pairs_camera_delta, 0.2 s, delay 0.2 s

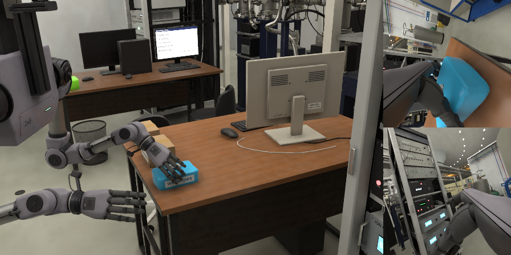R -160 203 999, 87 18 45, 48 -22 -85, 96, tips 15 -12 123, 26 105 124, 5 106 125, -16 106 122, -40 102 103. L -75 180 1426, 61 62 48, -37 -31 87, 96, tips 14 17 121, 27 -118 116, 5 -111 123, -16 -109 120, -40 -103 103. Base. Camera 1460, -5 -93 -36

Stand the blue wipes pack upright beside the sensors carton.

R: position x=+0 y=+0 z=+0 | L: position x=-1 y=-33 z=-13 rotation rx=+0.1 ry=+0.2 rz=-0.1 thumb thumb_x=+1 thumb_y=+17 thumb_z=-12 index index_x=+1 index_y=-15 index_z=-12 middle middle_x=+0 middle_y=-18 middle_z=-13 ring ring_x=-2 ring_y=-15 ring_z=-11 little little_x=-4 little_y=-17 little_z=-14
